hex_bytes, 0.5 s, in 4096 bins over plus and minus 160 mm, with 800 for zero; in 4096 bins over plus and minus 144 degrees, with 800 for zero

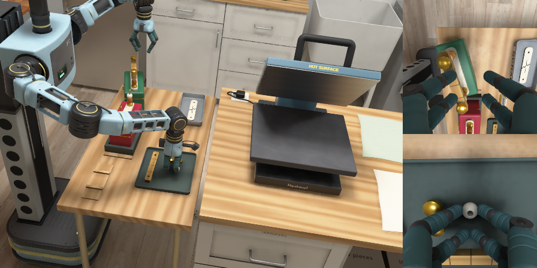R -16 1065 1154, 0 100 0, -11 0 -99, 16, tips 18 -16 131, 19 16 131, -19 7 128, -19 -7 128. L -175 829 1635, 0 100 0, 99 0 -13, 35, tips 18 26 131, 19 -25 131, -19 -25 131, -19 25 131. Base. Camera 1090, 5 61 79, 100 -9 0

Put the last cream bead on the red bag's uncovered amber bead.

60B73E406800803807FDB800800800800800800800800800800800800800800800800800800B0D800800800800800800800800800800800800800800800
